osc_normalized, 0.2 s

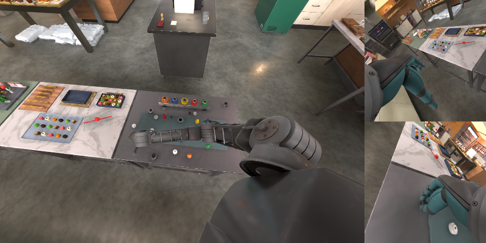R 584 -129 24, 0 0 -100, 100 -3 0, 10, tips 15 33 124, 24 57 126, 6 59 125, -10 40 62. L 553 293 437, 0 0 -100, -100 0 0, 96, tips 15 12 123, 21 -106 124, 4 -106 125, -13 -107 122. Base. Head -60 62. Camera 193 -56 819, 24 -41 -88, -86 -50 0

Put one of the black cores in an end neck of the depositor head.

[0.017, -0.177, 0.104, 0.001, -0.001, -0.143, 1.00, 0.000, 0.000, 0.000, 0.000, 0.000, 0.000, 0.000, 0.000, 0.000, 0.000, 0.000, -0.008, 0.000, 0.000, 0.000, 0.000, 0.000, 0.000, -1.00, 0.000, 0.000, 0.000, 0.000, 0.000, 0.000, 0.000, 0.000, 0.000, 0.000, 0.000, 0.000, 0.000, 0.000, 0.000, 0.000, 0.000]
